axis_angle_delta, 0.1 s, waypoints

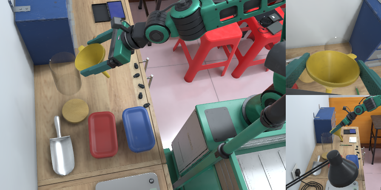R 468 623 242, 18 71 -68, 96 -28 -4, 110. Camera -48 634 997, 42 -19 -89, -20 -97 12

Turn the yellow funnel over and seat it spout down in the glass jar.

position: 0.7 1.3 2.5; rotation: 0.95 -0.31 0.00 6.0; gripper: 10.7
